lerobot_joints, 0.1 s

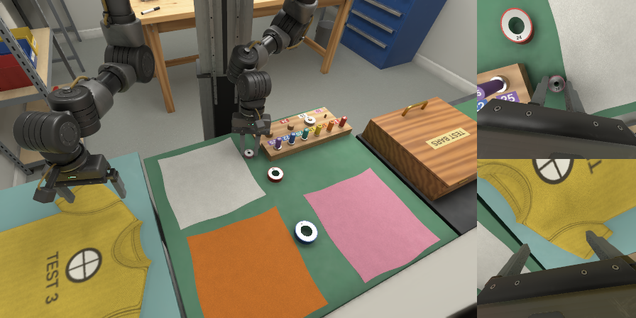R joints 2 0 18 100 -4 -102 -13, 409 -356 879, 0 0 -100, 0 -100 0, 110. L joints -19 -5 -47 99 64 -62 -31, 251 45 818, 25 -4 -97, -18 -98 0, 31. Torso joints 945. Base. Camera 772 -69 1406, -64 10 -76, 12 99 2
{"right_j1.pos": 2.0, "right_j2.pos": -0.3, "right_j3.pos": 17.7, "right_j4.pos": 100.2, "right_j5.pos": -4.3, "right_j6.pos": -102.0, "right_j7.pos": -13.4, "right_grip.pos": 100, "left_j1.pos": -18.6, "left_j2.pos": -5.4, "left_j3.pos": -47.4, "left_j4.pos": 99.4, "left_j5.pos": 64.5, "left_j6.pos": -61.7, "left_j7.pos": -31.4, "left_grip.pos": 28, "t1.pos": 945.0, "forward.pos": 0.0, "left.pos": 0.0, "turn_left.pos": 0.0}

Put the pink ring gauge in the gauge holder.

{"right_j1.pos": 2.0, "right_j2.pos": -0.3, "right_j3.pos": 17.7, "right_j4.pos": 100.2, "right_j5.pos": -4.3, "right_j6.pos": -102.0, "right_j7.pos": -13.4, "right_grip.pos": 100, "left_j1.pos": -18.5, "left_j2.pos": -5.5, "left_j3.pos": -48.0, "left_j4.pos": 99.9, "left_j5.pos": 66.2, "left_j6.pos": -61.9, "left_j7.pos": -32.8, "left_grip.pos": 23, "t1.pos": 945.0, "forward.pos": -0.1, "left.pos": 0.1, "turn_left.pos": 0.0}
